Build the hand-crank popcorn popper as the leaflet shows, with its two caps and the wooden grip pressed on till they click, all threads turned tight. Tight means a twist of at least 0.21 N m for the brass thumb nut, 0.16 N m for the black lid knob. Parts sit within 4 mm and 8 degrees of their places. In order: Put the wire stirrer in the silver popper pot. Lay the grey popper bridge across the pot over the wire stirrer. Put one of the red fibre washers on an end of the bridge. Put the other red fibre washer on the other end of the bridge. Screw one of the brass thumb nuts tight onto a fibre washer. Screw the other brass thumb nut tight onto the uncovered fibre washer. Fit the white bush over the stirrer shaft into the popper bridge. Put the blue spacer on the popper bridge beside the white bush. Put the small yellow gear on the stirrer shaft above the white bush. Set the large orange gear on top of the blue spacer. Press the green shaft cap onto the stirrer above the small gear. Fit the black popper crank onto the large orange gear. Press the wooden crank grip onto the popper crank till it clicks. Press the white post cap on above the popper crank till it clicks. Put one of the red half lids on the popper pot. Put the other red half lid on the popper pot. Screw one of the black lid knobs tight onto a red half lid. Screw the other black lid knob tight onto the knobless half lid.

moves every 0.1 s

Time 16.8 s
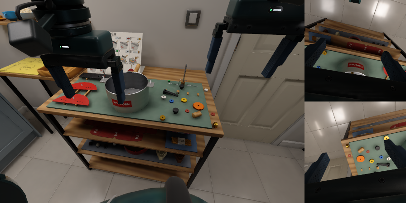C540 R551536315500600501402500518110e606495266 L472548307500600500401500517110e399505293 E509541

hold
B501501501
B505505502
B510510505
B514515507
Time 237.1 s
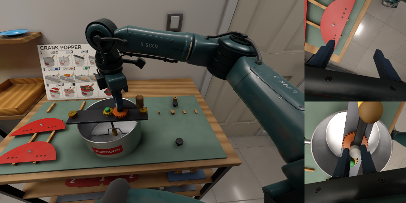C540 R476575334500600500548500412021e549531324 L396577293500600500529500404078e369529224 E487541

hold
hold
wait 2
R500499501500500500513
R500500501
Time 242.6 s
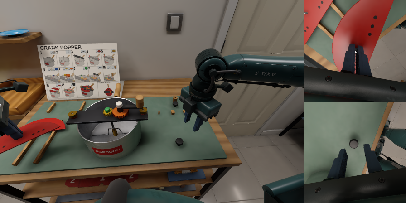C540 R538589321500600500548500412034e611536304 L399588311500600500568500427005e371529241 E487541

L530474500500456500500
L533480500500456501500
L534484500499456500500
L535488500499456500500e509484515
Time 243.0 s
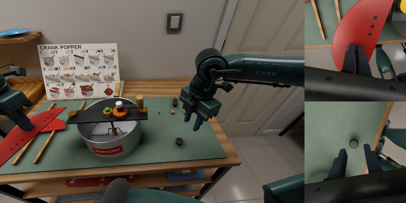C540 R538589321500600500548500412034e610536304 L414579311500600500599500485005e374522247 E487541

L535491500500456500500e511483516
L536494500500456500500e512484517
L536496500500456500500e514484518
L537497500500456500500
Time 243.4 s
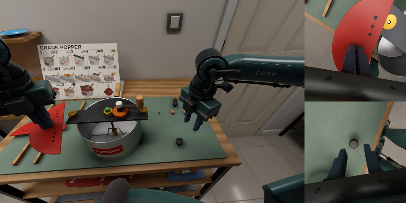C540 R538589321500600500548500412034e610536304 L430577311499600500587501549005e380515254 E487541

L538498500500456500500
L540500501500456500500
L542502501500456500500
L546503500500457501500e531479526
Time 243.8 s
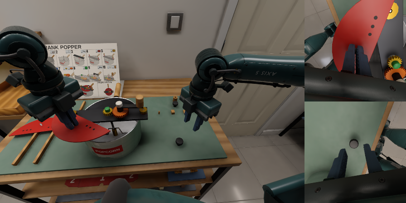C540 R538589321500600500548500412034e610536304 L448577311499600499538501592005e389508264 E487541

L547504500500460501500e535479526
L542505500501468500500e533485522
L534505501501477499500
L519502501500487499500
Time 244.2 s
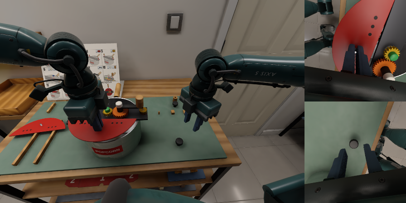C540 R538589321500600500548500412034e610536304 L465580311499600500496500600005e403501274 E487541

hold
hold
L499500500
hold
hold
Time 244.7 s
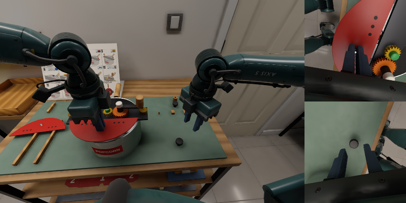C540 R538589321500600500548500412034e610536304 L466580311500600499495501600005e404501274 E487541

L500506506
L500513511500499500500
L500516510
L500515506
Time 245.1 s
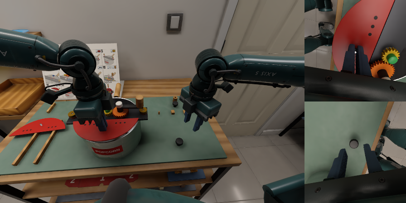C540 R538589321500600500548500412034e610536304 L466584314500600499494501600005e406503277 E487541

L501511503501499500500
L500509501
hold
L500501500
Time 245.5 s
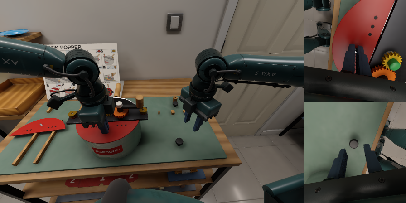C540 R538589321500600500548500412034e610536304 L466588315499600500493500600005e406505279 E487541

hold
hold
L500501500500500500518
hold
hold
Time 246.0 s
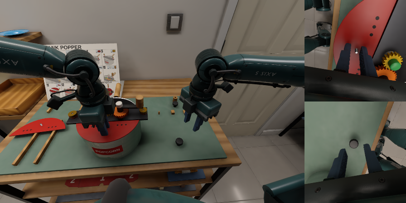C540 R538589321500600500548500412034e610536304 L466588315499600500493500600022e406505279 E487541

hold
hold
hold
L497488502
L491477503
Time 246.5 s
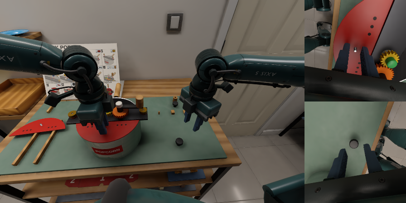C540 R538589321500600500548500412034e610536304 L465585315500600500493500600023e406504278 E487541

L475477507
L459485512
R499500500 L451491515
L450494516500499500500
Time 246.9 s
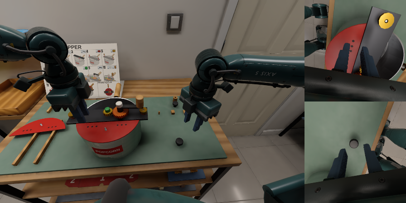C540 R538589321500600500548500412034e611536304 L447579321500600500493500600023e397505271 E487541

L451497516
L451499516500499500500
L450502516500499500500e487508489
L451504515500499500500
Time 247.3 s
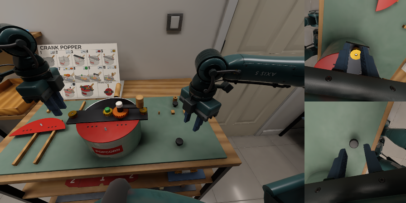C540 R538589321500600500548500412034e610536304 L425579328500600499491501600023e389510265 E487541

L451505515500498500500
L451508516
L452512516501499500500
L453515516
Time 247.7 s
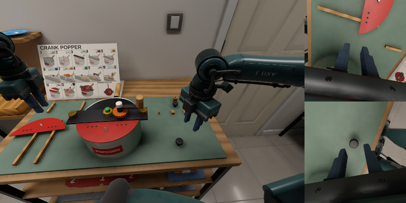C540 R538589321500600500548500412034e610536304 L403583335500600499489501599023e385515263 E487541

L454520515501499501500e494522505
L457525514
L463533512501499500500
L470538511501499500500
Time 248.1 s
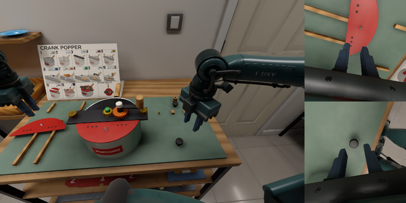C540 R538589321500600500548500412034e610536304 L385596341500600500488500599023e383525267 E487541

L481538508
L491533504
L497519502
L499506501500499500500
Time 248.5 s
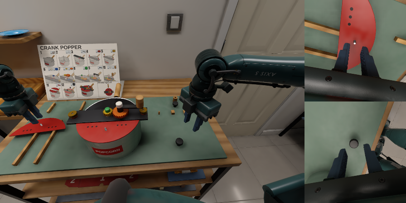C540 R538589321500600500548500412034e610536304 L381607343500600500487500599023e384532270 E487541

hold
hold
L500509499500499500500
L499518498500498500500
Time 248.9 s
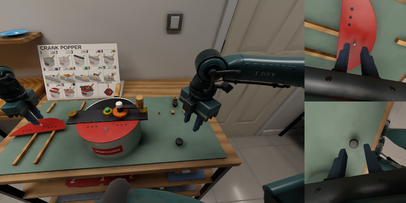C540 R538589321500600500548500412034e610536304 L381610342500600500486500599023e384533270 E487541

L499519498500498500500
L500515500
L500508500
hold
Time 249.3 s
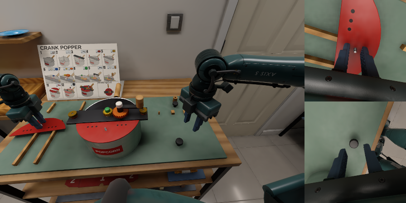C540 R538589321500600500548500412034e610536304 L381615342500600500484500599023e384536271 E487541

L500500500
L500500500500499500478
hold
hold
hold
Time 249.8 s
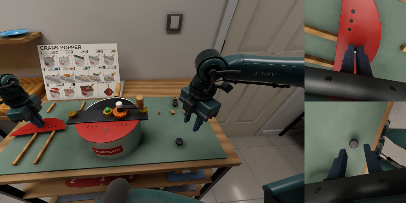C540 R538589321500600500548500412034e610536304 L381615342500600500483500599007e384536271 E487541

hold
hold
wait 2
L501486500
L502471500500501500500
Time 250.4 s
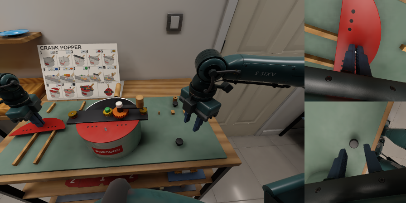C540 R538589321500600500548500412034e611536304 L381613342500600500483500599005e384535270 E487541

L506458500
L511453501500501500500
L520453502500502500500e504477498
L528458503e508476502
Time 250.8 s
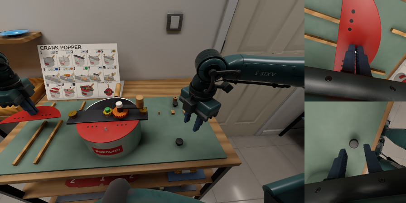C540 R538589321500600500548500412034e610536304 L386594343500600500485500599005e384526268 E487541

L536465504500501500500
L542471506500502500500
L545478507500502500500
L548483507500502500500
